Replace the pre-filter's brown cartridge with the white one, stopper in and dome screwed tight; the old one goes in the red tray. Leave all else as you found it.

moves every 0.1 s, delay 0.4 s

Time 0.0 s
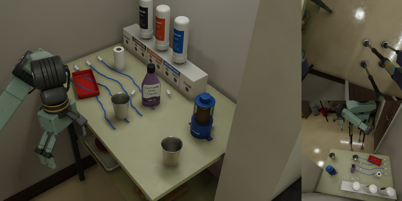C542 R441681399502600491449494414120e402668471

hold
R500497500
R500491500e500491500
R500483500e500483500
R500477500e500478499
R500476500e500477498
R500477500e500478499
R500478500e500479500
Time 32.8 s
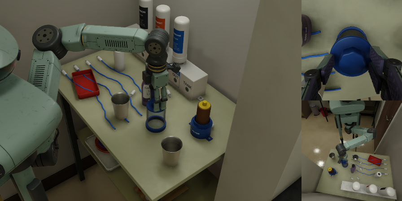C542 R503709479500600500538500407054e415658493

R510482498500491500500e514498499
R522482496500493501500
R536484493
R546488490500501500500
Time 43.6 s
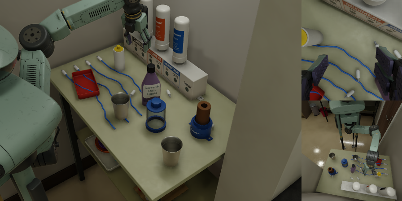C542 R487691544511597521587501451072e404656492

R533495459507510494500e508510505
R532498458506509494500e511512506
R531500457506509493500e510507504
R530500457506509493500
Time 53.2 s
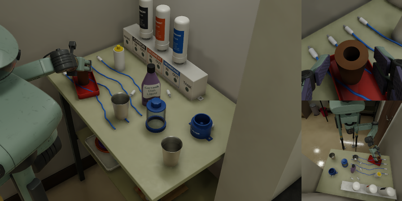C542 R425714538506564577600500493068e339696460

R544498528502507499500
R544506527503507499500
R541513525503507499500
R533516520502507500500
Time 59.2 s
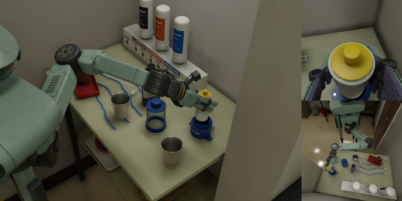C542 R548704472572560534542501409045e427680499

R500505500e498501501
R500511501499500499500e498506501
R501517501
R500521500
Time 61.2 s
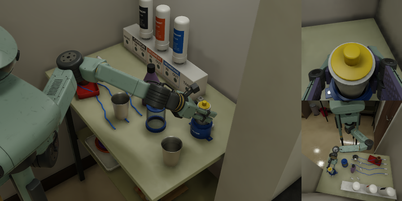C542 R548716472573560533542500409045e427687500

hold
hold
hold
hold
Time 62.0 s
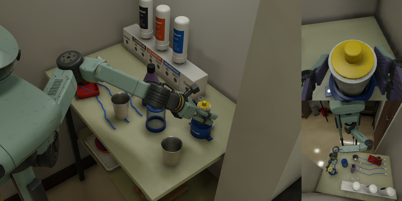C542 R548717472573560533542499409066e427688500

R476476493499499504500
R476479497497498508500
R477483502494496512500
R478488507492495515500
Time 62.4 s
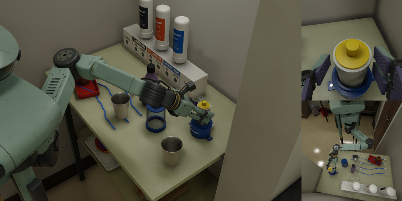C542 R543712470573560533542499409066e425685500

R478490508491495517500
R477492508491496518500
R476493508491496517500
R476495508490496516500
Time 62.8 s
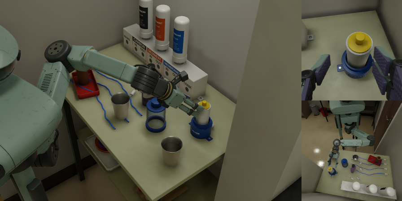C542 R533703469563571532545500411066e420676499

R475495508490495517500
R475496508490495517500
R474496508490495517500
R475497508490496516500
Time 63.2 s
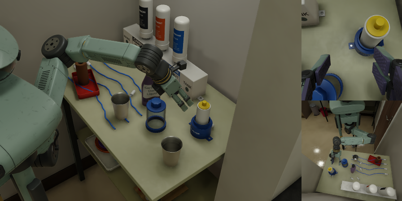C542 R523700472542587524551500414066e419670497

R477497508490496515500
R480497507491496513500e499491497
R485498505493497509500e497488496
R490499503496498506500e497489496
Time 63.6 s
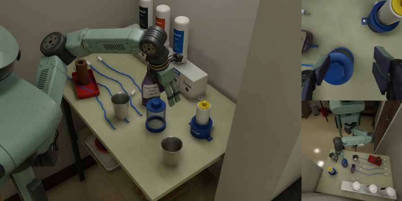C542 R512698476519597512557500418066e419666496

R495500502e499492497
R499500501e500497499
hold
hold
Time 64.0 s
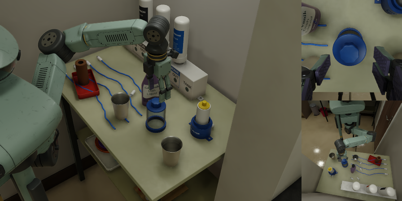C542 R504697478502600500560499420066e418663495

R500506500500496501500
R500513500500491501500
R500518500500487500500
R500520501500484500500
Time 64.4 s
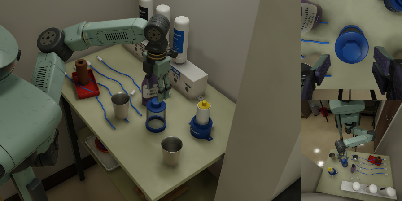C542 R503697478501600500561500421066e418661495

R500518500500483500500
R500515500500484500460
R500510500500488500460
R500507500500492500460
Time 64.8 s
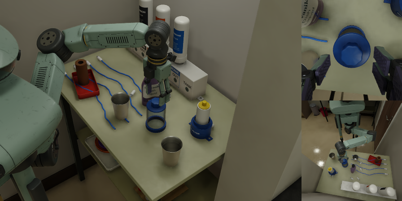C542 R503703478500600500572500430066e417662495

R500503500500496500460
R500501500500499500460
R500500500500500500460
R500500500500500500463
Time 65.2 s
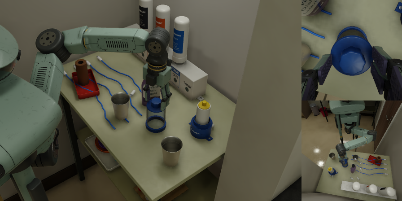C542 R503708478499600500585500447057e416663495

hold
hold
R501491500
R504481500500498500500
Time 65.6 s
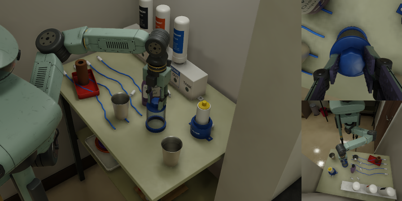C542 R503709478499600500586500449036e416662495

R513469498500493499500
R522462495500487500500
R529458494501483500500
R531458494501482499500
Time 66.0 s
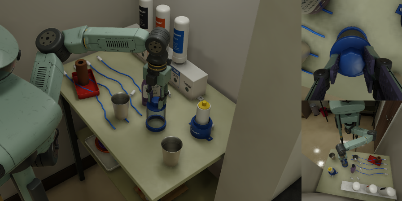C542 R504707479499600500586500449036e416662495

R532456494500482499500e537485484
R531458495500482499500e540492485
R532460494501482499500e539488480
R533463494501482499500
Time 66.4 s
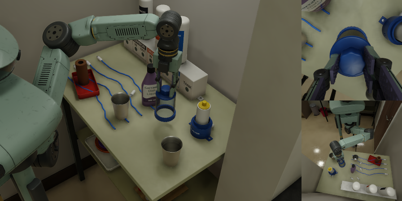C542 R513690477500600500594500467036e425653490

R537472493500481500500
R539485493500481500500
R538499493500484500500
R533507494501487500500
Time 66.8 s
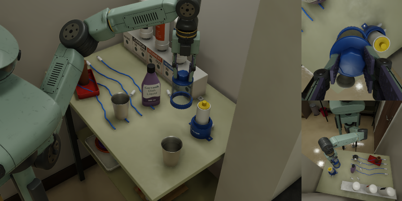C542 R527673474501600500600499493036e441647483

R519508497501493500500
hold
hold
hold
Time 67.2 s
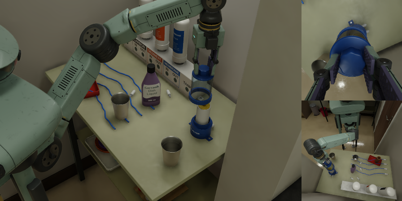C542 R543667471500600499598500519036e459644471

R500505500500498500500
R500511500500495500500
R500520500500490500500
R499528500499486500500
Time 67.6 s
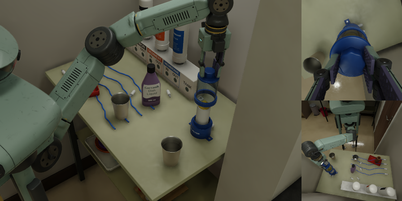C542 R546669471500600500597500523036e463645468

R499533499499484500500
R499533499500483500500
R500531499500484500500
R500527500500488500500
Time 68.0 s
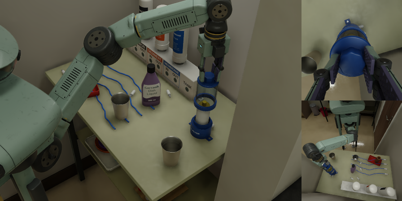C542 R546675471500600500594500533036e462646471

R500520501500497500500
R500513500500507500500
R500509500500512500500
R500510500500513500500
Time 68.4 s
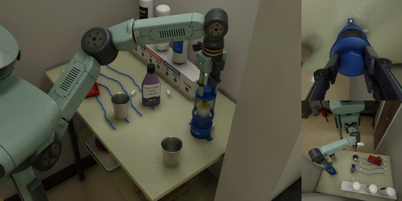C542 R546689470500600500584500554036e458650476

R500507500500508500500
R500503500500503500500
hold
hold
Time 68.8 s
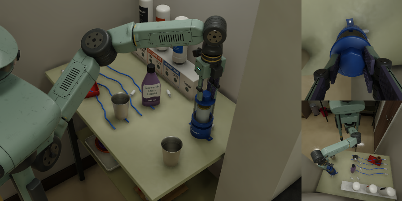C542 R545694471500600500589500546036e458652478

R500503500500513500500
R500503500500528500500
R500503500500540500500
R500503500500549500500
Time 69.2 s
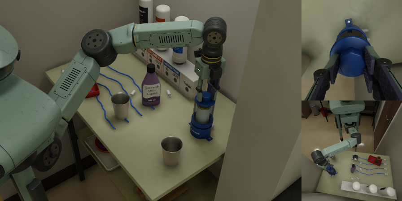C542 R546695471500600500591500542036e458653479

R500503500500553500500
R500503500500553500500
R500503500500552500500
R500503500500553500500
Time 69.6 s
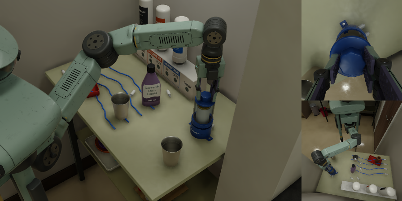C542 R546695471500600500600500499036e458655479

R500503500500554500500
R500503500499554500500
R500503500499553500500
R500503500500553500500
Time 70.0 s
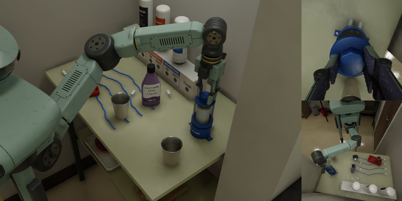C542 R546695471500600500571500430036e459658481

R500503500499554500500
R500503501499553500500
R500503500500554500500
R500503500500554500500e499500501
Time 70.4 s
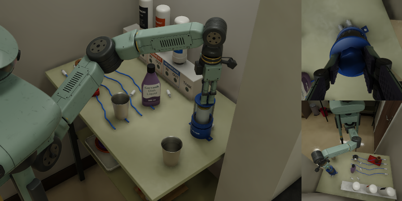C542 R546695471500600500501500400036e460662481

R500503501500553500500
R500503501500554500500
R500503501500554500500
R500503501500554500500e500499500
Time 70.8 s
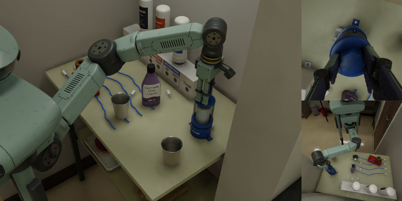C542 R546695471500600500431500428036e461664482

R500503501500552500500e497495500
R500503501500553500500
R500503501500553500500
R500503501500554500500
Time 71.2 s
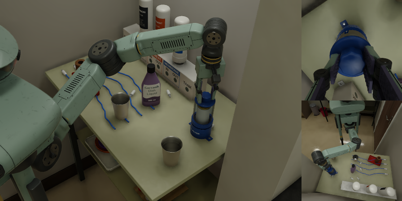C542 R546695471500600500400500498036e462665482

R500503501500553500500
R500503501500551500500e498497500
R500503501500545500500
R500503501500535500500
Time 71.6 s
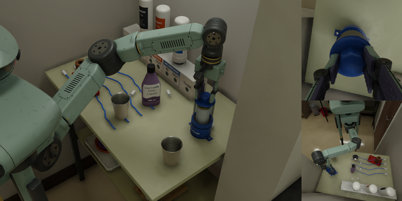C542 R546695471500600500427500568036e461664482

R500503501500520500500
hold
hold
hold
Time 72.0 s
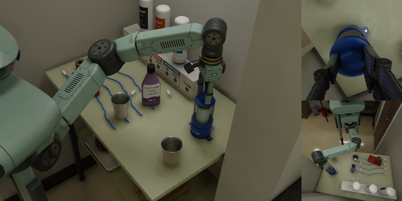C542 R546695471500600500487500599036e461664482

R501501501500499500512
R501500501500496500500
R500499501500485500500
R500499500500473500500
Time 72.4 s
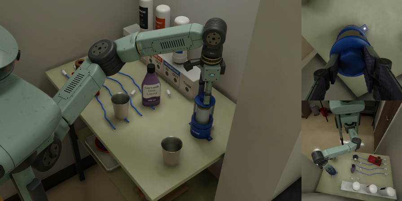C542 R546695471500600500498500600036e461665482

R500499500500462500500
R500500500500453500500
R500500500500448500500
R500500500500449500500e496490498
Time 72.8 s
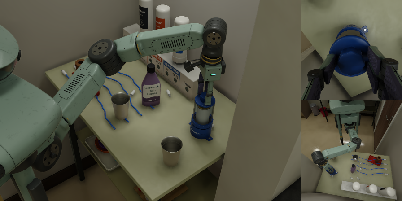C542 R546695471500600500483500599048e461665482

R500500500500449500500
R500499500500448500500
R500500500500447500500
R500500500500447500500
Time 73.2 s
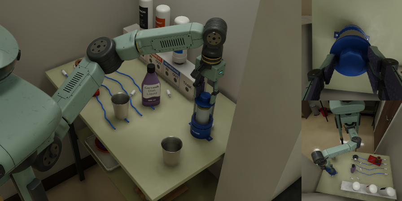C542 R546695471500600500424500565048e461662482

R500500500500448500500
R500500500500448500500
R500500500500449500500
R500500500500447500500
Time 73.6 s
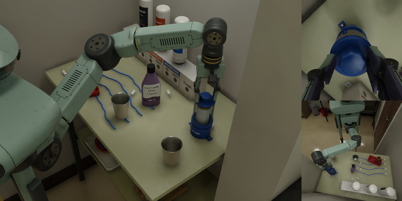C542 R546695471500600500400500494048e459658481

R500500500500448500500e498498499
R500500500500448500500
R500500500500448500500
R500499500500448500500e500502501
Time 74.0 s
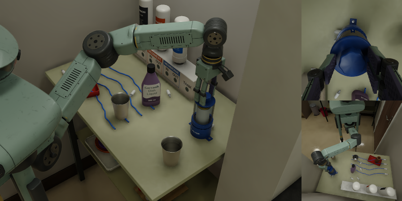C542 R546695471500600500432500426048e458655479

R500500500500448500500
R500501501500450500500
R500500500500457500500e499498500
R500499499500469500460e501507503
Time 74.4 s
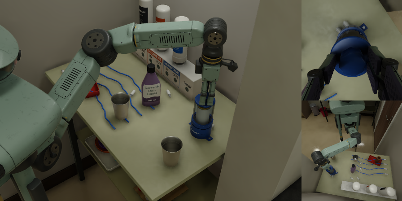C542 R546695471500600500503500400048e458653478

R500500500500481500460
R500501500500493500460
R500500500500510500460
R500500500500526500463
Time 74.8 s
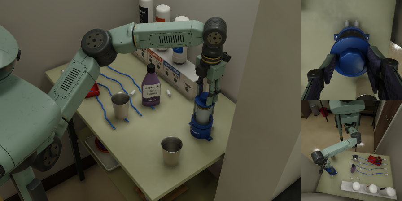C542 R546695471500600500564500423048e458653478

R500500500500539500500
R500500500500548500500
R500500500500552500500
R500500500500552500500
